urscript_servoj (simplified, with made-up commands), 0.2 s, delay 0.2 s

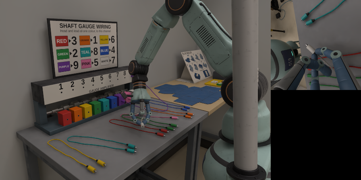R joints 2 27 113 23 57 24, 340 72 910, -37 34 -87, 64 -58 -50, 14, tips 0 28 100, 10 1 143, -8 0 142. Torso joints 272. Base. Camera -174 737 1295, 62 -74 -27, -77 -64 1
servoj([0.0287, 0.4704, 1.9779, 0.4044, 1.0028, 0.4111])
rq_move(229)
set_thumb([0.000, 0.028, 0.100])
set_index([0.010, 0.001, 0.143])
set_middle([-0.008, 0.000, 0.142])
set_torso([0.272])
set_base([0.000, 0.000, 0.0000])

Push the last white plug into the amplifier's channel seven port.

servoj([-0.0635, 0.4501, 1.7622, 0.1196, 1.2999, 0.1898])
rq_move(255)
set_index([-0.004, 0.000, 0.136])
set_middle([0.006, -0.001, 0.135])
